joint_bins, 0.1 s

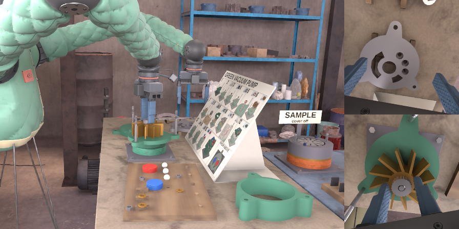R joints -57 130 57 132 101 -72 -130, 566 -189 120, 0 0 -100, 42 -91 0, 37. L joints 113 35 -116 104 -75 74 153, 767 116 122, 0 0 -100, 100 1 0, 102. Torso joints 547. Camera 508 -1324 389, 12 97 -22, 99 -11 3

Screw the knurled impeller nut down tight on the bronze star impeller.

128 127 128 128 127 129 107 56 128 128 128 128 128 128 128 236 128
